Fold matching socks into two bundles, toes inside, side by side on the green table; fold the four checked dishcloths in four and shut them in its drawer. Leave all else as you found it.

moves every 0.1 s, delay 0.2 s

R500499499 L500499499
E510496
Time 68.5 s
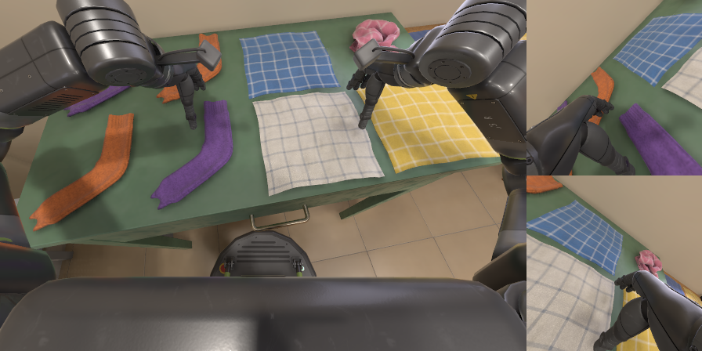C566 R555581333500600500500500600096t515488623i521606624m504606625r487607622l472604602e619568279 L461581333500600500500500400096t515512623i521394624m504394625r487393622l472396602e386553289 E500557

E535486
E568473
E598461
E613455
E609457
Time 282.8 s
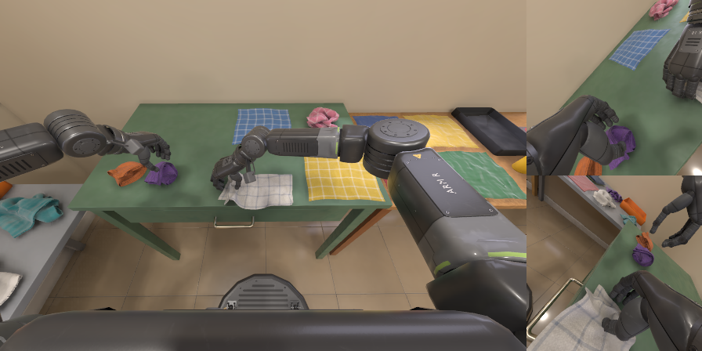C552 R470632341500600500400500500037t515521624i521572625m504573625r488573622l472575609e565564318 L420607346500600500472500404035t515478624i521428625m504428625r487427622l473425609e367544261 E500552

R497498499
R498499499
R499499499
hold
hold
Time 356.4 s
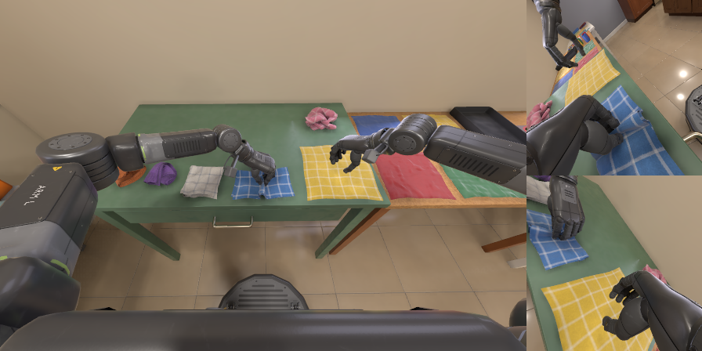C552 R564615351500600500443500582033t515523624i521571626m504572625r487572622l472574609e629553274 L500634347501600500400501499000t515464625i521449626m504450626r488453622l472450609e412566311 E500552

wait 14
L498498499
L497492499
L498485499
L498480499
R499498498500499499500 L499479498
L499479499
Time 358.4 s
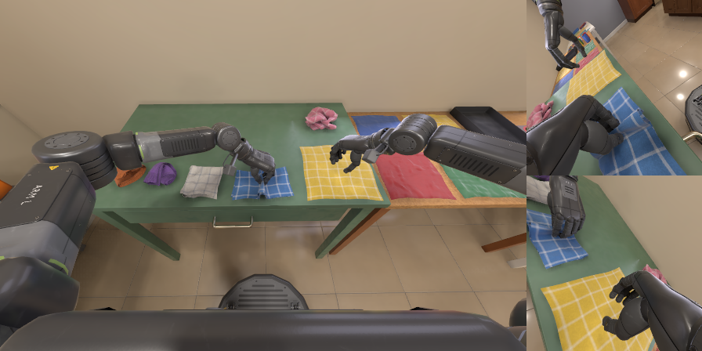C552 R564615351500600500443500582033t515523624i521571626m504572625r487572622l472574609e629553273 L500630347500600500400500499000t515464625i521449626m504449626r488453622l472450609e410564311 E500552

R499499499500500500500 L499479499
L498479499500501501500
L498481499e499487501
L499485499e500489501
L499491499
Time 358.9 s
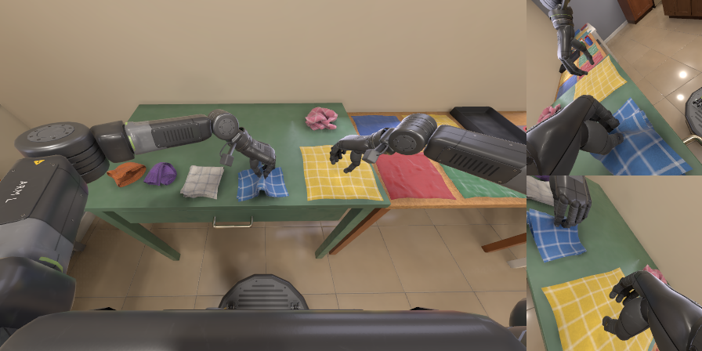C552 R564615351500600500443500582033t515523624i521571626m504572625r487572622l472574609e629553273 L499620347500600500400500500000t515464625i522449626m504450626r488453622l472450609e409558311 E500552

hold
hold
L499499499
hold
L499494499500499500500
L499485499500498499500
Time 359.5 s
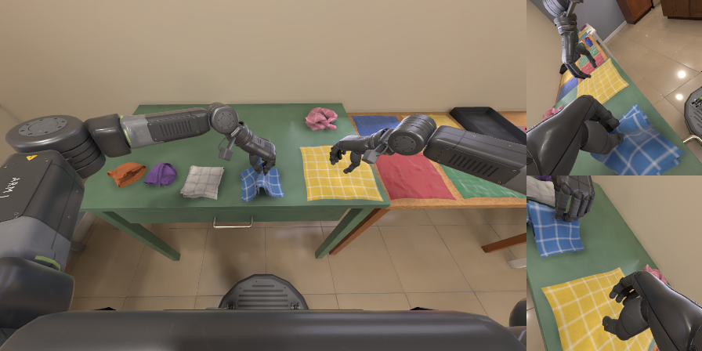C552 R564615351500600500443500582033t515523624i521571626m504572625r487572622l472574609e629553273 L499617347499600500400499500000t515464625i522449626m504450626r488453622l472450609e409557311 E500552

L499476499500497499500
L499473499500497499500
L499475499500496500500
L499478499500495500500
L498484499500494500500e497487499
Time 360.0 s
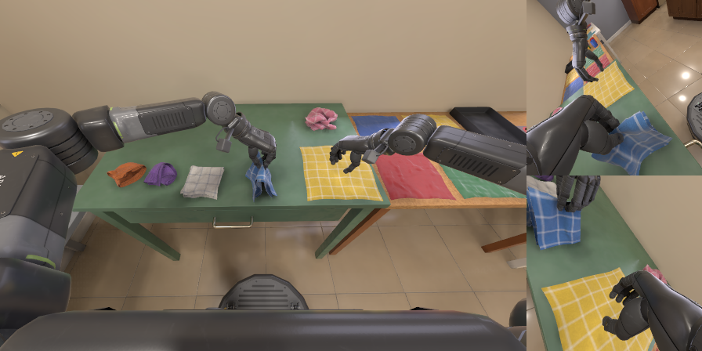C552 R564615351500600500443500582033t515523624i521571626m504572625r487572622l472574609e629553273 L499607347500600500400500495000t515464625i522449626m504449626r488453622l472450609e408552311 E500552

L498489499500493500500e496488498
L497493498499491500500e496491498
L497494497500490499500e495491497
L495496496500488500500
L494494496500487500500
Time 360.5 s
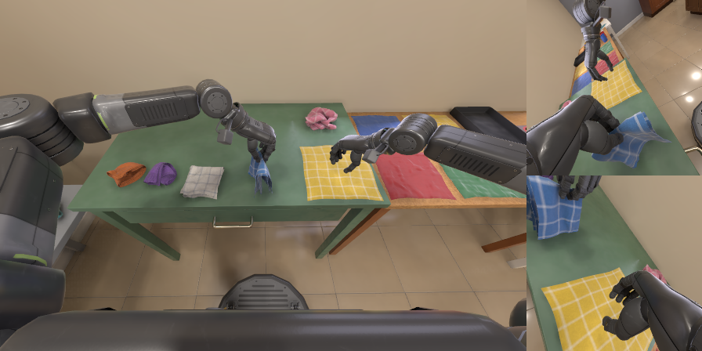C552 R564615351500600500443500582033t515523624i521571626m504572625r487572622l472574609e629553273 L499602346500600499402500482000t515464625i522449626m504449626r488453622l472450609e405546309 E500552

L493496495500486500500
L493496494500485500500
L492496494500483500500
L491496494500482500500
L491497493500482500500
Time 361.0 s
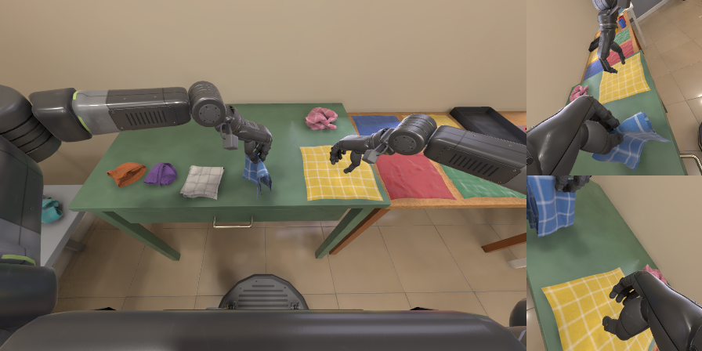C552 R564615351500600500443500582033t515523624i521571626m504572625r487572622l472574609e629553273 L496600344500600500410500457000t515464625i522448626m504449626r488453622l472450609e401541307 E500552

L491498493500482500500
L492498494500482500500
L492498494500483500500e497493497
L492499493500483500500
L492499493500483500500
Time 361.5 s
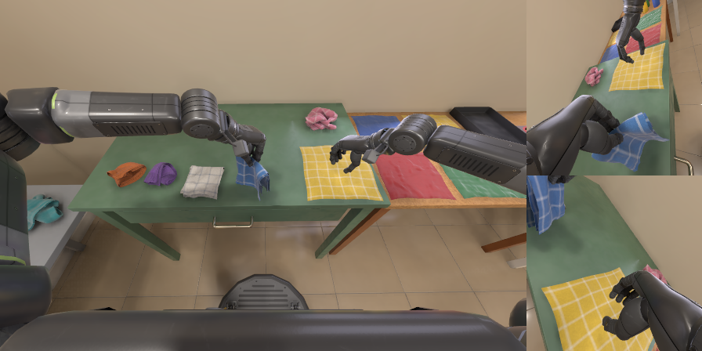C552 R564615351500600500443500582033t515523624i521571626m504572625r487572622l472574609e629553273 L492600342500600500427500431000t515464625i522448626m504449626r488453622l472450609e398538304 E500552

L493499492500482500500
L493499492500482500500
L493500491500482500500
L493500491500482500500
L493501491500483500500
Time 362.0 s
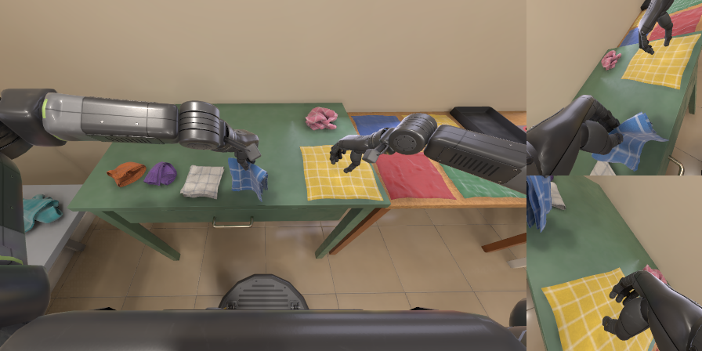C552 R564615351500600500443500582033t515523624i521571626m504572625r487572622l472574609e629553273 L488600338501600500452500412000t515463625i522449626m504449626r488453622l472450609e398538304 E500552

L493501492500483500500
L493501492500484500500e507497504
L494501493500485501500
L494501494500487501500
L495502495500489500500
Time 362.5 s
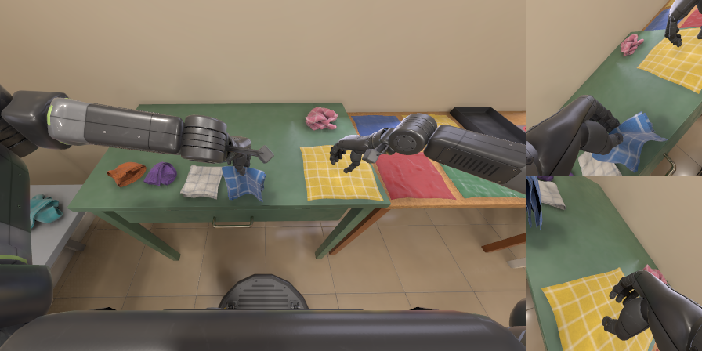C552 R564615351500600500443500582033t515523624i521571626m504572625r487572622l472574609e629553273 L485601335500600501479501402000t514463625i522449626m504449626r488453622l472450609e401537306 E500552

L495502496500490500500
L495502497500492500500
L496503498500494500500
L497507499499495500500
L497513500498496500500
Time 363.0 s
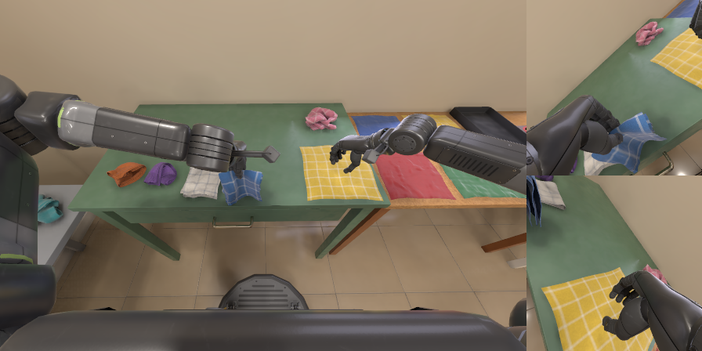C552 R564615351500600500443500582033t515523624i521571626m504572625r487572622l472574609e629553273 L483603333500600500496500400000t514463625i522449626m504449626r488453622l472450609e404539308 E500552

L498518501497497500500
L498516501
L498508500499499500500
L499502499
L499499499
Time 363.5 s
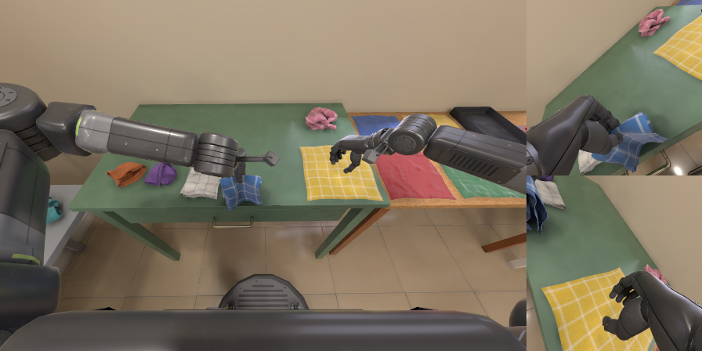C552 R564615351500600500443500582033t515523624i521571626m504572625r487572622l472574609e629553273 L483609334500600497500497400000t514463625i522449626m504449626r488453622l472450609e405543309 E500552

hold
hold
hold
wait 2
L499503503498500500500
L499506507496500500500e502500501
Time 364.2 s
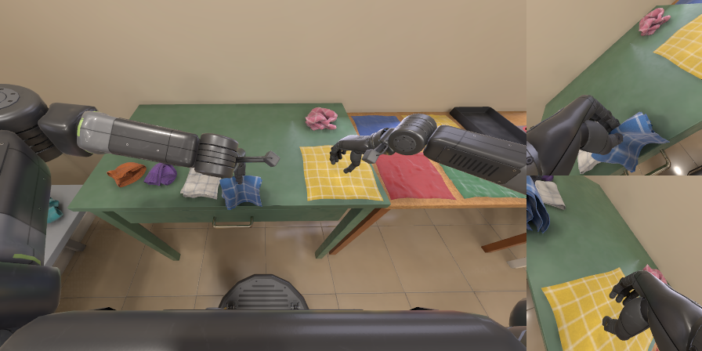C552 R564615351500600500443500582033t515523624i521571626m504572625r487572622l472574609e629553273 L483609334500600497500497400000t514463625i522449626m504449626r488453622l472450609e405543309 E500552

Re500499501 L499509511494500500500e502501500
L499510513494500500500e501504501
L499511514494500499500e501505501
L499513514493500500500
L499513515492500500500
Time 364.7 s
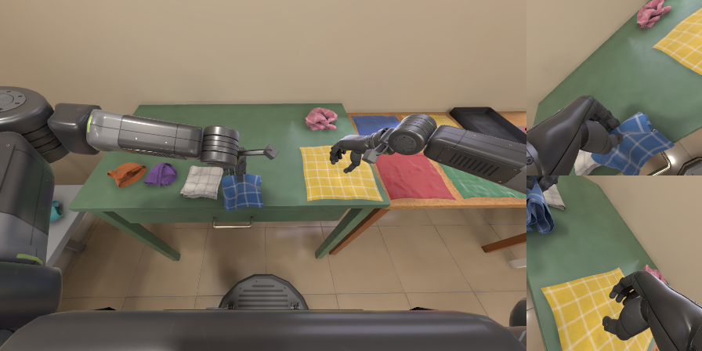C552 R564615351500600500443500582033t515523624i521571626m504572625r487572622l472574609e629553274 L483614340500599488500488401000t514463625i522449626m504449626r488453622l472450609e406545310 E500552

L499512516492500500500
L499513517492500500500
L499513518492500500500
L499513518492500499500
L499512517493500499500
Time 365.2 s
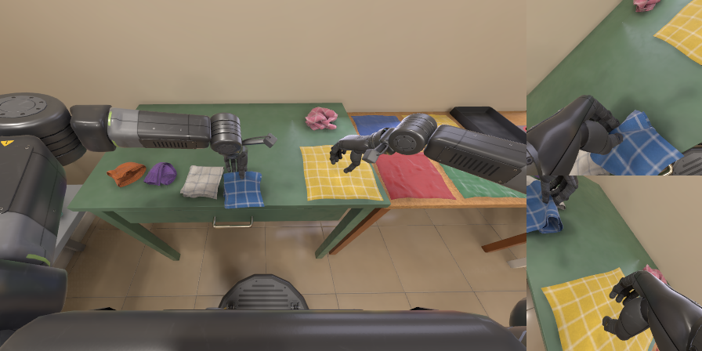C552 R564615351500600500443500582033t515523624i521571626m504572625r487572622l472574609e629553273 L483622348500596472500472404000t514463625i522449626m504449626r488453622l472450609e409548312 E500552

L499513516493500500500
L499513515494500500500
L499513513495500500500
L499512511496500500500
L499511510497500500500e510505503
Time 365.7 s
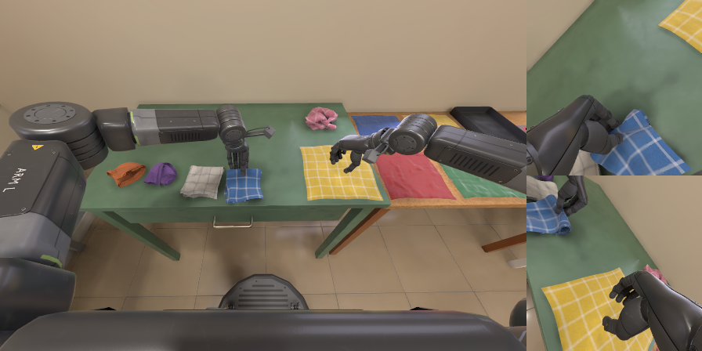C552 R564615351500600500443500582033t515523624i521571626m504572625r487572622l472574609e629553273 L483628355500592461500461408000t514463625i522449626m504449626r488453622l472450609e415553314 E500552

L499509508497500500500
L499505505
hold
hold
hold
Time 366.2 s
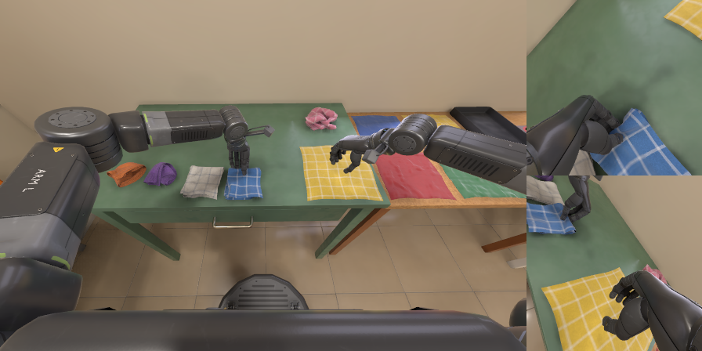C552 R564615351500600500443500582033t515523624i521571626m504572625r487572622l472574609e629553273 L483632359500590457500457410000t514463625i522449626m504449626r488453622l472450609e418556315 E500552

L498499501
L498499504501500500500t503477490i498512495m501504496r499495500l500496501
L499499506t501495497i499497499m500493498r500491500l499489501
L499499507t501508499i500487499m500488499r499479502l500483501
L499498508t501511500i501486499m500489499r500485501l500488500
L499497509t500513501i500487499m500490500r500491499
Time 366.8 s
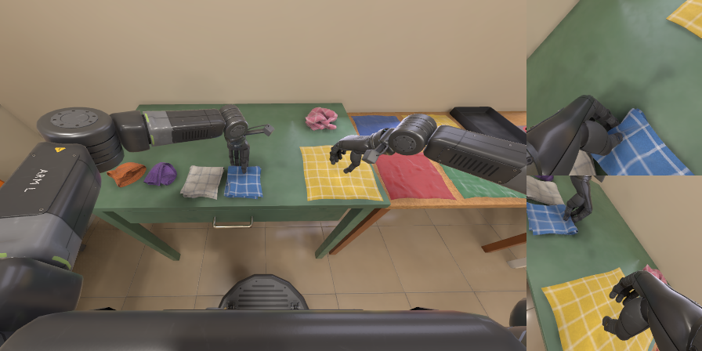C552 R564615351500600500443500582033t515523624i521571626m504572625r487572622l472574609e629553273 L482632361500591458500458409004t515463623i521444625m504442625r487442622l471440610e419556315 E500552

L499497509t500505500i500495500m500495500l501496499
L499497510t500501501
L499497510i500501501
L500497509t500499500
L499496508i500501500
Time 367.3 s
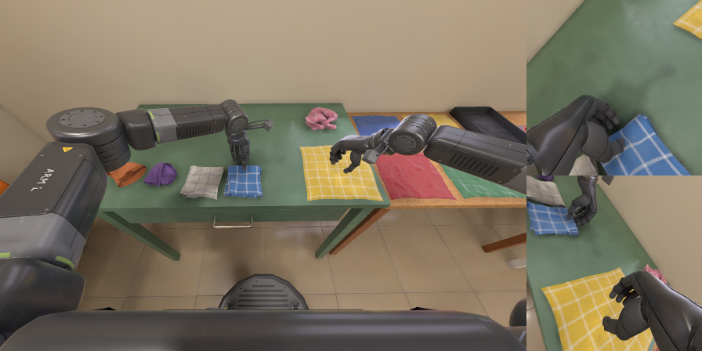C552 R564615351500600500443500582033t515523624i521571626m504572625r487572622l472574609e629553273 L482631367500591458500458409025t515473625i521433625m504433625r487433621l472431609e422557316 E500552

L499495508
L499495507
L499495505
L499496503
hold
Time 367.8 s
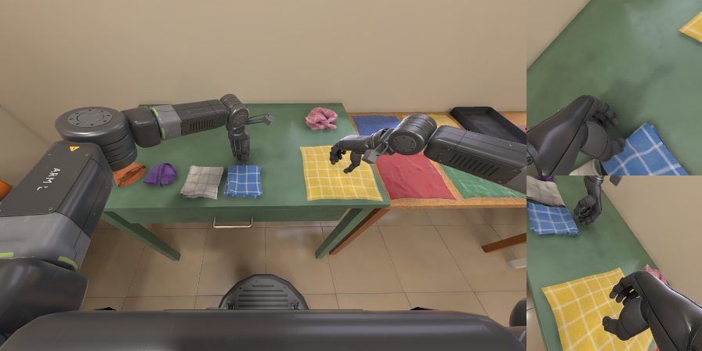C552 R564615351500600500443500582033t515523624i521571626m504572625r487572622l472574609e629553273 L482629371500591458500458409024t515472624i521434625m504433625r487433621l472431609e425556316 E500552

hold
hold
L499489502503500500500t500505500i500495500m500495500r500495500l500495500
L500479506507500500500
L500472506510500499500e490481498
L499473503511500499500
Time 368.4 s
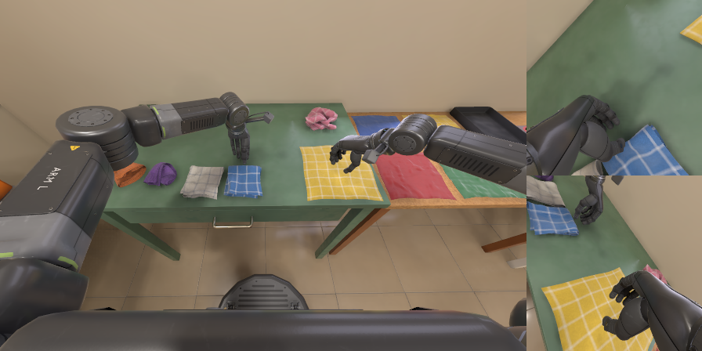C552 R564615351500600500443500582033t515523624i521571626m504572625r487572622l472574609e629553273 L482627372500592461500461408029t515475624i521431625m504431625r487431622l472429609e424554316 E500552

L498474499513501500500
L499476495514502500500
L499479491515504499500
L499482488514505499500
L499487486513506499500
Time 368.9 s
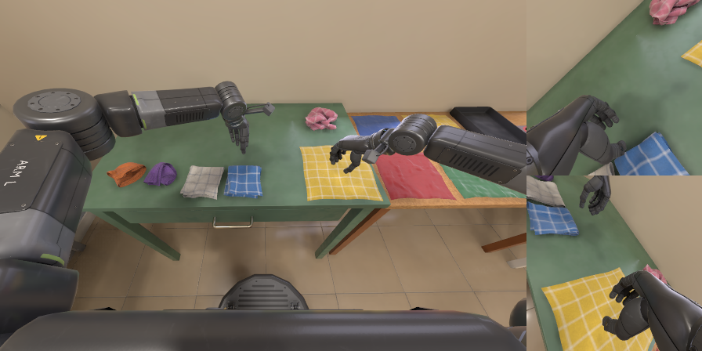C552 R564615351500600500443500582033t515523624i521571626m504572625r487572622l472574609e629553273 L483615374500598482498482402033t515477624i521429625m504429625r487428622l472426609e416546314 E500552

L499491487512505499500
L499495491507503500500
hold
hold
hold
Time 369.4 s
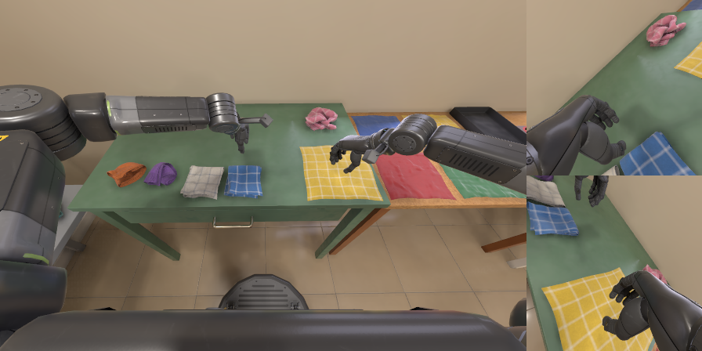C552 R564615351500600500443500582033t515523624i521571626m504572625r487572622l472574609e629553273 L483610369500600500490500400033t515477624i521429625m504428625r487428622l472426609e409544311 E500552

hold
B500498500
B500491500
B500480500
B500470501
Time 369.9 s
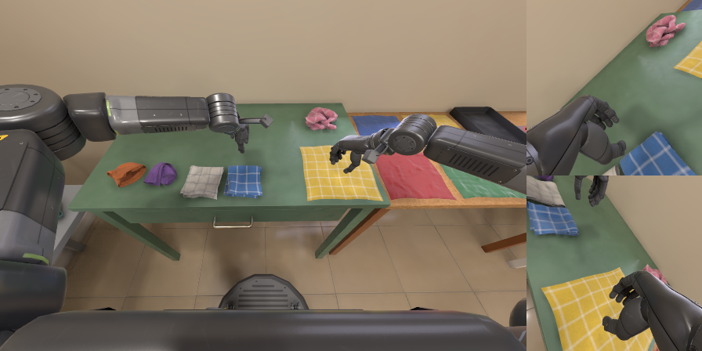C552 R565615351500600500443500582033t515523624i521571626m504572625r487572622l472574609e630553273 L483610369500600500490500400033t515477624i521429625m504428625r487428622l472426609e411544311 E500552

B501461501
B501453500
B501448500
B501444501
B501443501
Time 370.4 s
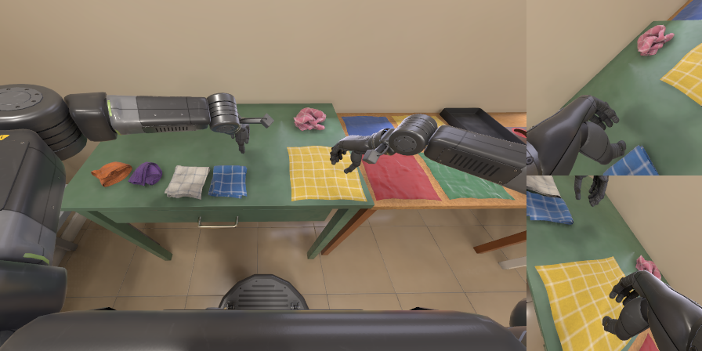C552 R564615351500600500443500582033t515523624i521571626m504572625r487572622l472574609e629553273 L483610369500600500490500400033t515477624i521429625m504428625r487428622l472426609e410544311 E500552

B500443501
B500445501
B501448501
B501454500
B501461500
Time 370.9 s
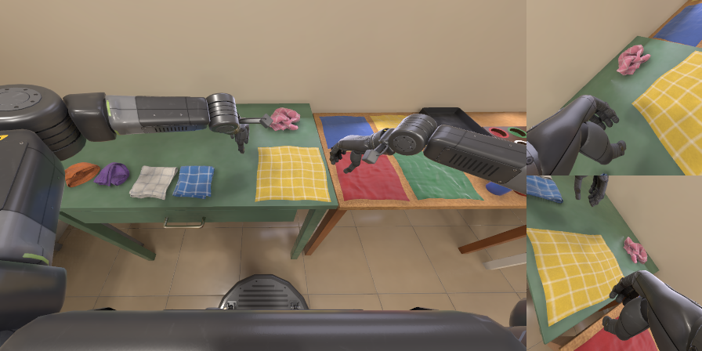C552 R564615351500600500443500582033t515523624i521571626m504572625r487572622l472574609e631553274 L482610369500600500490500400033t515477624i521429625m504428625r487428622l472426609e411544311 E500552

B500469501
B500479501
B500489500
L498499498
hold
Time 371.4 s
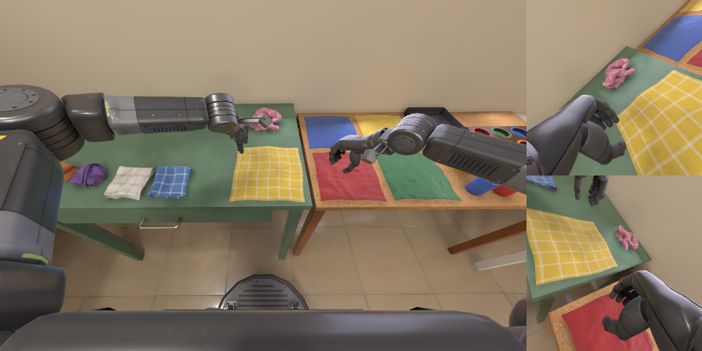C552 R563615351500600500443500582033t515523624i521571626m504572625r487572622l472574609e627553274 L481610369500600500490500400033t515477624i521429625m504428625r487428622l472426609e407544311 E500552

hold
hold
hold
hold
hold
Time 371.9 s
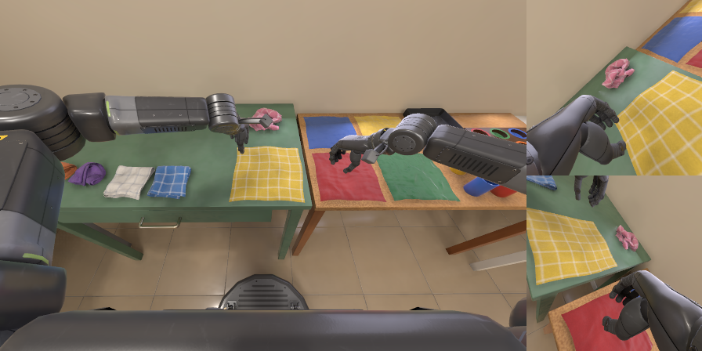C552 R564615351500600500443500582033t515523624i521571626m504572625r487572622l472574609e630553273 L483610369500600500490500400033t515477624i521429625m504428625r487428622l472426609e410544311 E500552

hold
R497499500500501500500 L498499499
R489499503500504500500 L499500498
R480499506500508500500 L498500496
R473499508500510500500 L497502495500501500500
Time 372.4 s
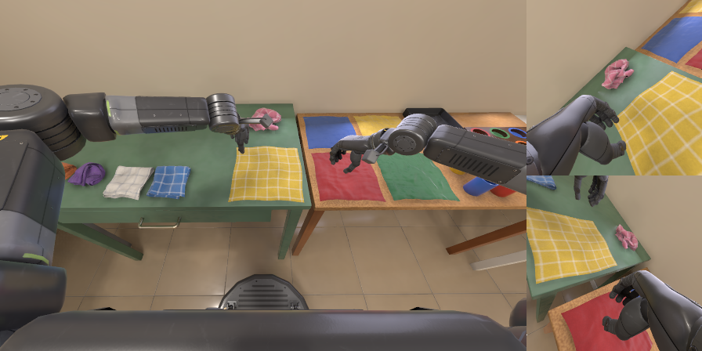C552 R564615351500600500444500583033t515523624i521571626m504572625r487572622l472574609e629553275 L483610369500600500490500400033t515477624i521429625m504428625r487428622l472426609e409544311 E500552

R469500510500512500500 L495504495
R469501510501513499500 L495506495
R468502510501513499500 L495508494
R470503509500513500500 L495510494
R471504509500513500500 L494512494
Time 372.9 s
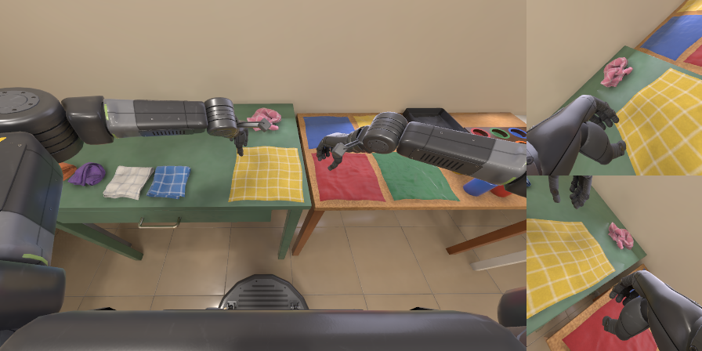C552 R550616356500600500461500592033t515523624i521571626m504572625r487572622l472574609e620555287 L481612367500600500489500401033t515477624i521429625m504428625r487428622l472426609e407546310 E500552

R474505508500512500500e477504524 L493513494
R476507506501511500500 L493514494
R480512505501509500500 L493516495
R483517504500508500500 L493520495
R486520503500506500500 L494520495
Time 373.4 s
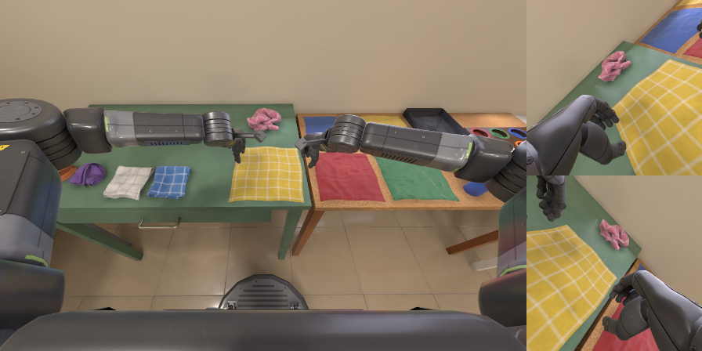C552 R537619360500600500481500598033t515523624i521571626m504572625r487572622l472574609e609559298 L479619365500600500489500401033t515477624i521429625m504428625r487428622l472426609e405550309 E500552

R489520502500505500500 L494518496e497508498
R494513500500503500500 L496511498
hold
hold
L501498498500501500500
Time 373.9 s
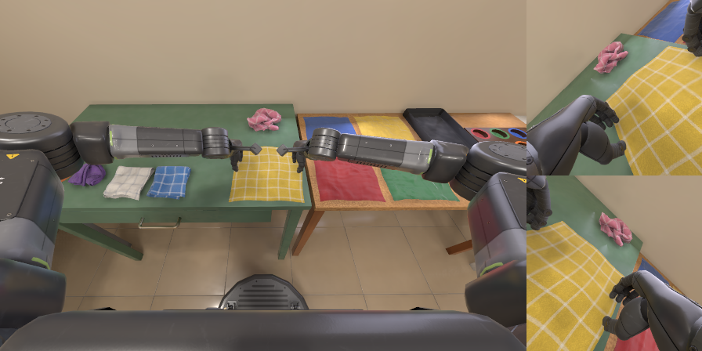C552 R532628362500600500490500599033t515523624i521571626m504572625r487572622l472574609e604564302 L476628363500600500490500401033t515477624i521429625m504428625r487428622l472426609e404554308 E500552

hold
L500499499
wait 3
L501499499
hold
hold
